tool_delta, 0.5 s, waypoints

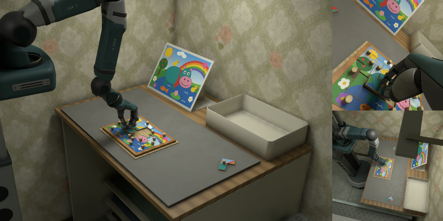R -144 794 1419, -1 100 0, 85 0 52, 2, tips 15 39 125, 21 59 126, 4 51 125. Camera 850, 1 45 89, 100 -2 0

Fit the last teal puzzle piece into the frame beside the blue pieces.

R497500503497505508498t501506498i499494498m500499500
